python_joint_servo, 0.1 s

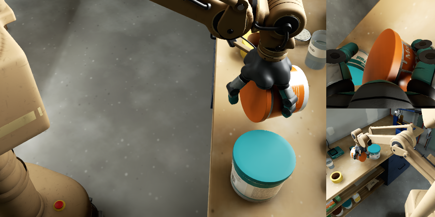R joints -48 72 115 0 91 -19, 533 555 1035, -1 -1 -100, 40 92 -2, 118, tips 0 -60 119, 64 37 117, -64 37 117. Torso joints 289. Camera 864 17 1695, -50 39 -77, 62 79 0
arm.servo_j([-0.835, 1.257, 2.010, 0.001, 1.586, -0.326])
arm.gripper.move(0.118)
arm.move_thumb(0.000, -0.060, 0.119)
arm.move_index(0.064, 0.037, 0.117)
arm.move_middle(-0.064, 0.037, 0.117)
torso.move(0.289)

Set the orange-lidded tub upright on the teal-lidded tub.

arm.servo_j([-0.827, 1.202, 1.968, 0.000, 1.569, -0.508])
arm.gripper.move(0.103)
arm.move_index(0.019, 0.010, 0.109)
arm.move_middle(-0.018, 0.011, 0.109)
